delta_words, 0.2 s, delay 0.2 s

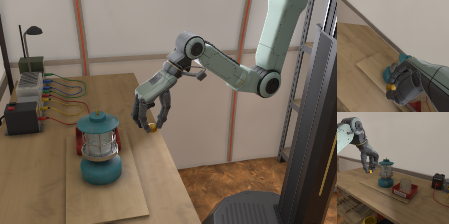R -36 527 929, -1 100 0, -91 -1 -41, 19, tips 20 37 148, 31 75 150, 8 76 150, -14 51 68. Base. Camera 698, 1 46 89, 100 -2 0

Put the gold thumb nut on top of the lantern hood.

R left 36 up 87 near 8 tipaway 0 close 15t501510497i499495499m500496499r500500500 B500500500
